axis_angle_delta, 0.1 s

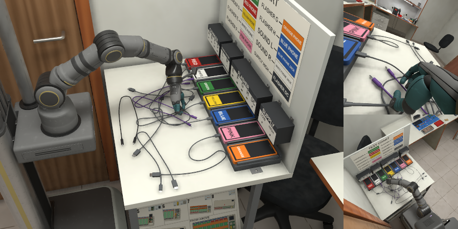R 531 -15 825, 28 -16 -95, -51 -86 0, 9, tips 14 24 90, 15 54 91, 5 36 62. Base. Camera 253 -1092 1760, 16 74 -65, 97 -22 -1

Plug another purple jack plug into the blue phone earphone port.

position: 2.0 -1.0 -0.4; rotation: 0.26 0.27 -0.92 9.2; gripper: 1.0; thumb: 0.0 -0.1 0.0; index: 0.0 0.1 0.0; middle: 0.0 0.0 0.1
base: 0.0 0.0 0.0
